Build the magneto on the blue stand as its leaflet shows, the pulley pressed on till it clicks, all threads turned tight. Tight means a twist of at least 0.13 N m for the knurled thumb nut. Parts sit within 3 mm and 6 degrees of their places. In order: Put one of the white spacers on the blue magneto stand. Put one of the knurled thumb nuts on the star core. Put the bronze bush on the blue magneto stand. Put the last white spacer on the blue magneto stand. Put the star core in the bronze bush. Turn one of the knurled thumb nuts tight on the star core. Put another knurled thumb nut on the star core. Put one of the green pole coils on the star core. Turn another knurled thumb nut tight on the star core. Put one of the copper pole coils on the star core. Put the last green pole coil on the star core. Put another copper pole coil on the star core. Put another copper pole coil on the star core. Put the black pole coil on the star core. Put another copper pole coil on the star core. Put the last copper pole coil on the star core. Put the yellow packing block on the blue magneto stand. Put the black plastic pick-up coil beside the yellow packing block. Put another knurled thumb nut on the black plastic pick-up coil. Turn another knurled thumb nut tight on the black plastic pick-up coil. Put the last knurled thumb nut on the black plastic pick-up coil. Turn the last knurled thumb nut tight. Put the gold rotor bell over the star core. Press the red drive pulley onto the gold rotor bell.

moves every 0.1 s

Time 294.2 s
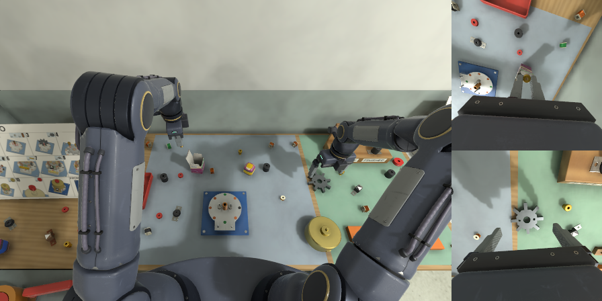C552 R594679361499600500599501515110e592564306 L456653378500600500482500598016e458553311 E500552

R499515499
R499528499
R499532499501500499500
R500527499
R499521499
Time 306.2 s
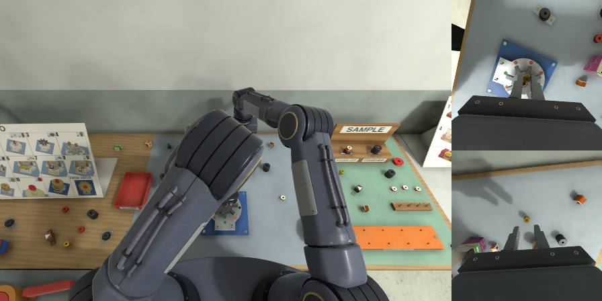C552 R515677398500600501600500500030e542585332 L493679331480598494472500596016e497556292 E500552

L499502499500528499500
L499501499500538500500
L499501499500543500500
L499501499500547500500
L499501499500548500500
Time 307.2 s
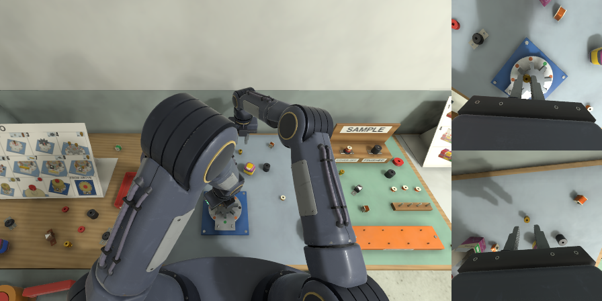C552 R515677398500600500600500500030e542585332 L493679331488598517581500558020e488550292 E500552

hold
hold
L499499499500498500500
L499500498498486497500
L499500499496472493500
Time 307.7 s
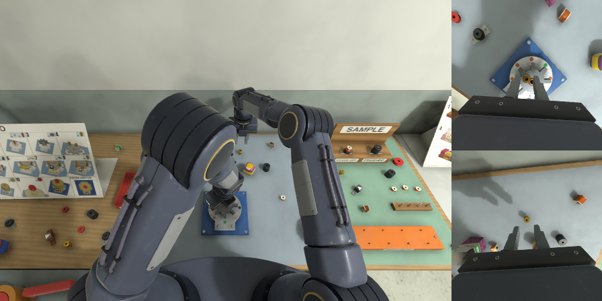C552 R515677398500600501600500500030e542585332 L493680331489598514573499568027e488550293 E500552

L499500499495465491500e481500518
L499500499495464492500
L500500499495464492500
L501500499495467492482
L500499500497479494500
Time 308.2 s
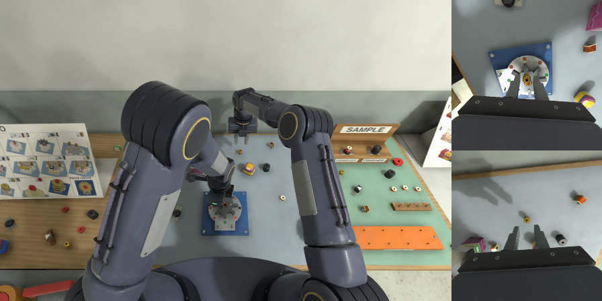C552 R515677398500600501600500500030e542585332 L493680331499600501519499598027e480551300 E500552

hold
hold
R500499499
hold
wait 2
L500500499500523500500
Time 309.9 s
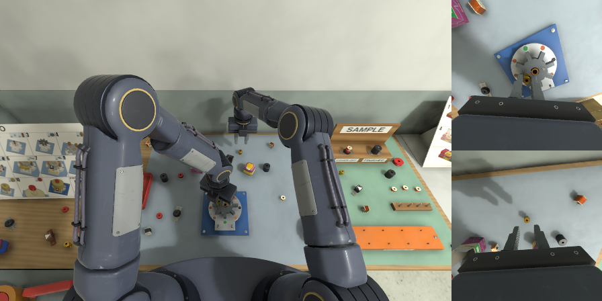C552 R515677398500600501600500500030e542585332 L493680331500600500582500442016e458554312 E500552

L500500499500558500500
L500500499500557500500
L500500499500558500500
L500500499500559500500
L500499499501559500500
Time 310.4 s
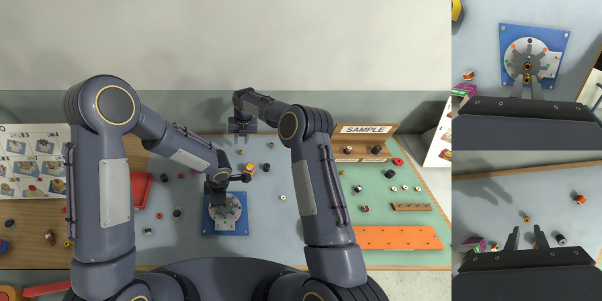C552 R515677398500600501600500500030e542585332 L493680331500600500501500400016e448559317 E500552

L500499499501559500500
L500499499500559500500
L500499499500559500500
L500499499500558500500
L500499499500558500500
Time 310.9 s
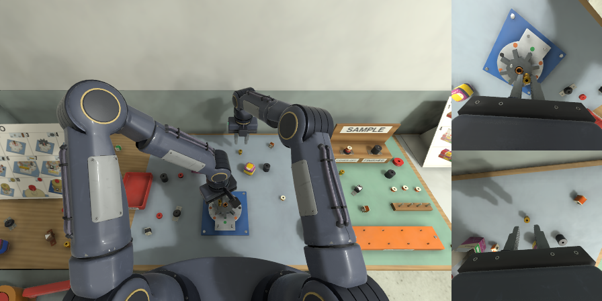C552 R515677398500600501600500500030e542585332 L493680331500600500408500460016e439565321 E500552

L500499499500559500500e484516508
L500499499500559500500
L500499499500559500500
L500499499500558500500
L500499499500558500500
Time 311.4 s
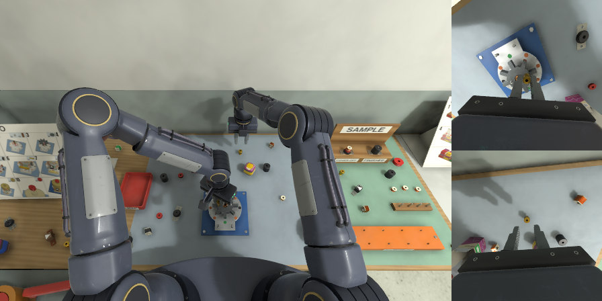C552 R515677398500600501600500500030e542585332 L493680331500600500414500552016e433572324 E500552

L500499499500546500500
L500499499500535500500
L500499499500529500500
L500500499500527500500e484523507
L500499499500519500500e480529508
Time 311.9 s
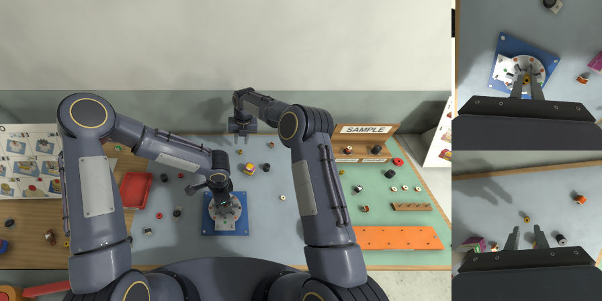C552 R515677398500600500600500500030e542585332 L493680331500600500470500595016e428577326 E500552

hold
hold
L500499499500500500500
L500499499500500500510
L500499499500500500509
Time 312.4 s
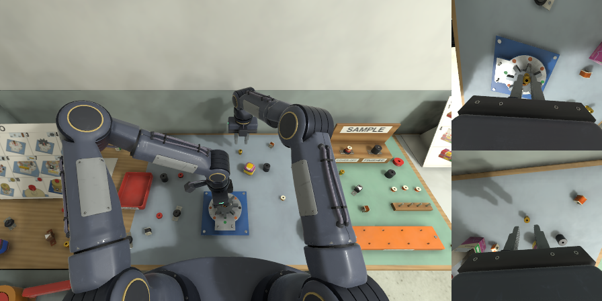C552 R515677398500600500600500500030e542585332 L493680331500600500482500598016e426581327 E500552

hold
hold
L500500499500498500500
L500501499500480500500
L501502499500457500500e504497500
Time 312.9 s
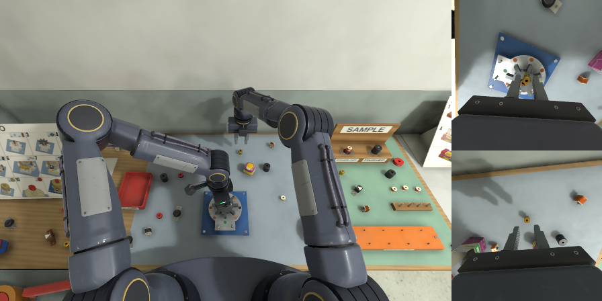C552 R515677398500600500600500500030e542585332 L493680331500600500464500593025e426581327 E500552

L501501499500443500500
L500500499500439500500
L500499499500439500500e506490498
L501499499501439500500
L500500499501439500500
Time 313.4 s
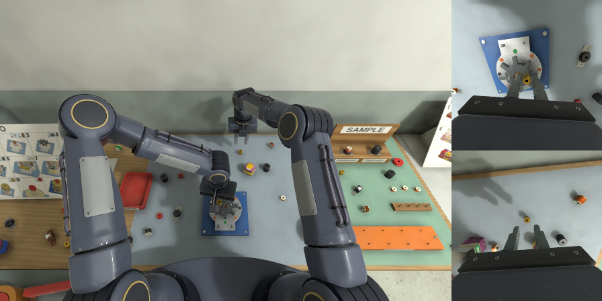C552 R515677398500600500600500500030e542585332 L493681331500600500401500511025e430577326 E500552

L500500499500439500500e508490496
L500499499500438500500
L500499499500438500500
L500499499500439500500e509491497
L500499499500438500500
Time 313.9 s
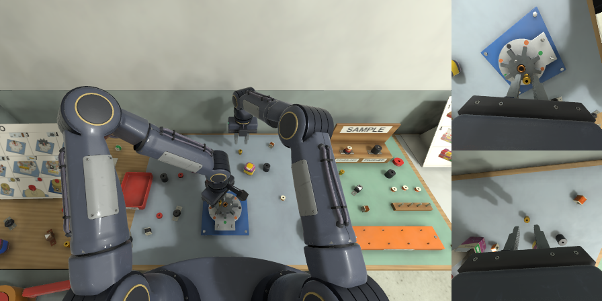C552 R515677398500600500600500500030e542585332 L493681331500600500447500415025e435570324 E500552

L500499499500440500500
L500499499500440500500
L500500499500439500500
L500499499500438500500
L500499499500439500500e513490494
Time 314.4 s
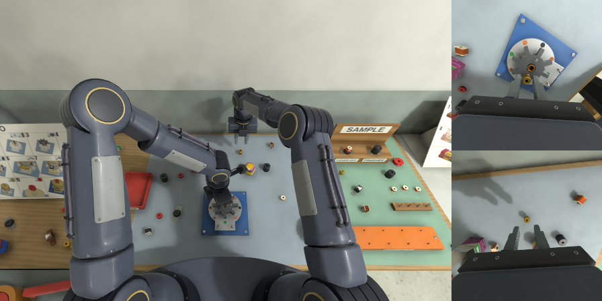C552 R515677398500600500600500500030e542585332 L493681331500600500551500414025e442563320 E500552

L500499499500439500500
L500500499500440500500
L500499499500439500500
L500499499500438500500
L500499499500439500500e518491491
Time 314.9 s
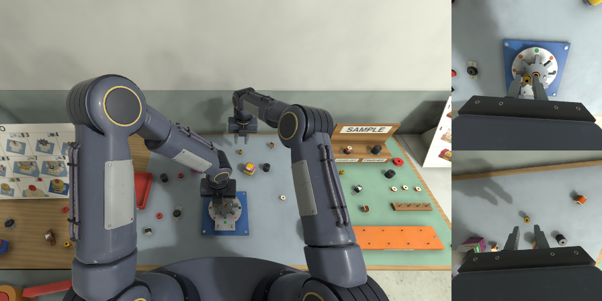C552 R515677398500600500600500500030e542585332 L493681331500600500600500507025e452557316 E500552

L500499499501439500500
L500499499501439500500
L500500499500440500500
L500500499500438499500e518495492
L500499499500440500500
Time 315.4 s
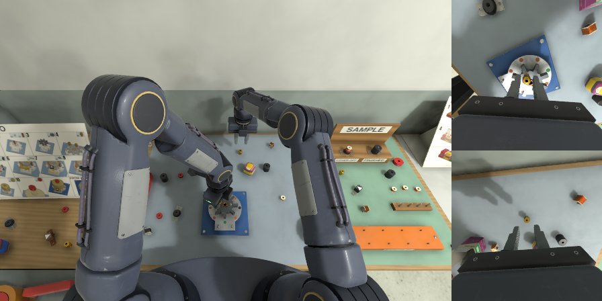C552 R515677398500600500600500500030e542585332 L493681331500600500539500592025e462553310 E500552

L500499499500439500500
L500499499500439500500
L500500499500440500500
L499500499500440500500e535499481
L499500499500441500484e546502474
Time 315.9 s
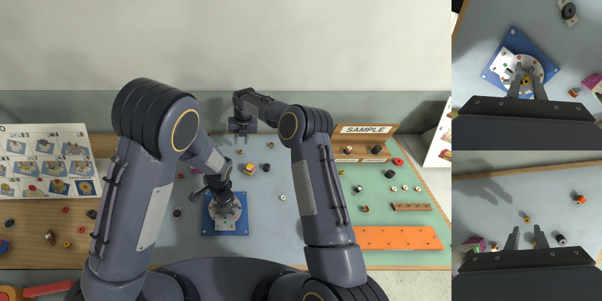C552 R515677398500600500600500500030e542585332 L493681331500600500435500576025e476551303 E500552

L501498499501459500500
L501499499501483500500
hold
L500500499500500500500
hold
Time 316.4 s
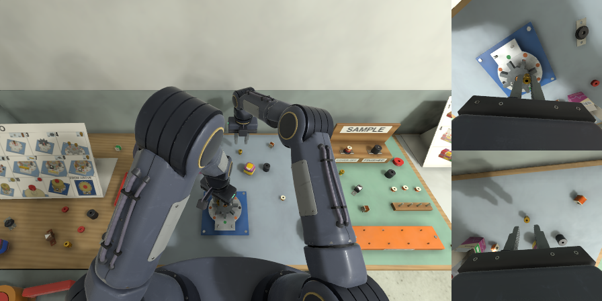C552 R515677398500600500600500500030e542585332 L493680331500600500418500557016e484551297 E500552

L500499499500502500500
L500499499500520500500e500501502
L500500499500543500500
L500500499500558500500
L500500499500561500500
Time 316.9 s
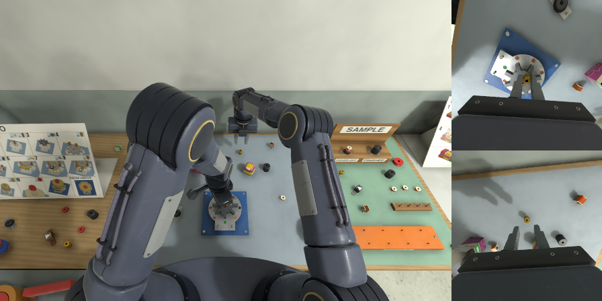C552 R515677398500600501600500500030e542585332 L493681331500600500466500594016e481551300 E500552

L500500499500561500500
L500499499500561500500
L500499499500562500500
L500499499500560500500
L500499499500560500500
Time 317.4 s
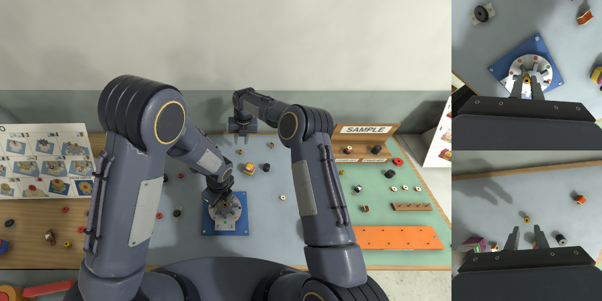C552 R515677398500600501600500500030e542585332 L493681331500600500569500573016e470551305 E500552

L500499499500560500500
L500499499500562500500e475507514
L500499499500561500500
L500499499500560500500
L500499499500561500500
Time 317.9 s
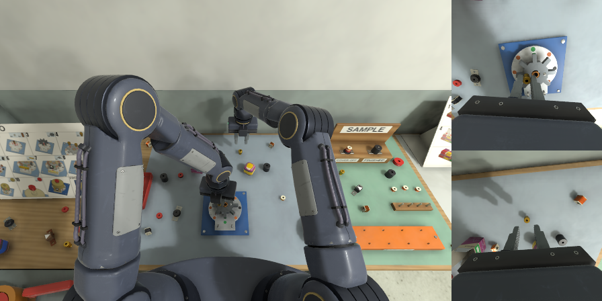C552 R515677398500600501600500500030e542585332 L493680331500600500598500481016e459554312 E500552

L500499499500560500500
L500499499500562500500
L500499499501560500500
L500499499501561500500
L500499499500561500500e478514512
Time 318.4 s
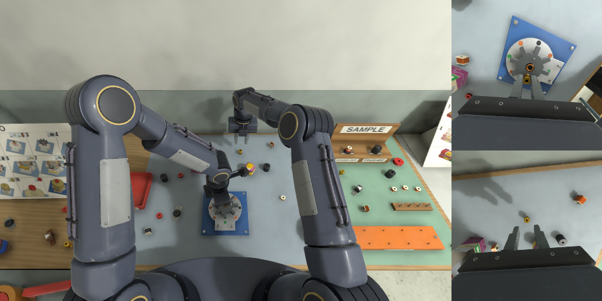C552 R515677398500600501600500500030e542585332 L493681331500600500517500401016e448559317 E500552

L500499499500561500500
L500499499500561500500
L500499499500561500500
L500499499500562500500
L500499499500561500500
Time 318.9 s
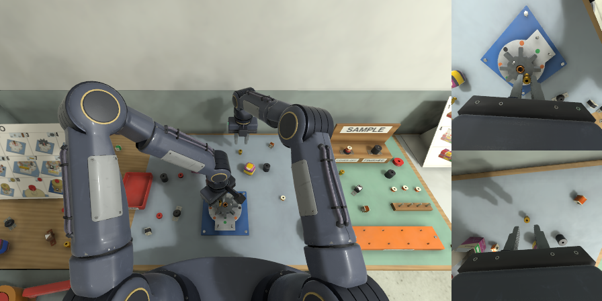C552 R515677398500600501600500500030e542585332 L493681331500600500420500440016e439566322 E500552

L500499499500561500500
L500499499500561500500
L500499499500562500500e486515507
L500499499500562500500
L500499499500562500500
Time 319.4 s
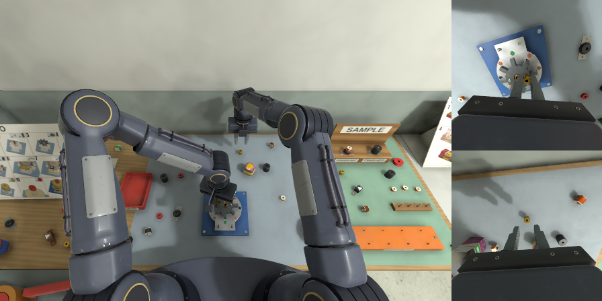C552 R515677398500600501600500500030e542585332 L493681331500600500411500545016e433573325 E500552

L500499499500561500500e486519506
L500499499500561500500
L500499499500559500500e486519505
L500499499500542500500
L500499499500518500500e493508502
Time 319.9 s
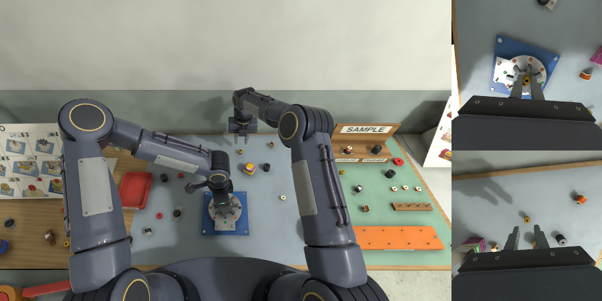C552 R515677398500600500600500500030e542585332 L493681331500600500481500598016e427580327 E500552

hold
hold
L500499499500500500510
L500499499500500500509
hold
hold
